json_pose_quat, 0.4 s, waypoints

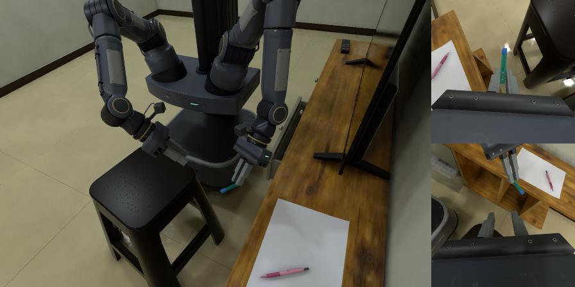R 490 220 160, -21 68 -70, 82 51 24, 34. L 456 382 98, 64 -19 -75, -48 -85 -20, 10. Camera 888 581 699, -62 -38 -69, -47 88 -7
{"right": {"position": [0.490, 0.220, 0.160], "rotation": [0.267, -0.408, -0.827, -0.280], "gripper": 0.034}, "left": {"position": [0.456, 0.382, 0.098], "rotation": [0.003, -0.894, 0.272, -0.356], "gripper": 0.010}}

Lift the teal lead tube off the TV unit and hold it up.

{"right": {"position": [0.487, 0.252, 0.136], "rotation": [0.245, -0.364, -0.865, -0.242]}, "left": {"position": [0.446, 0.324, 0.104], "rotation": [-0.029, -0.847, 0.395, -0.353], "gripper": 0.000}}
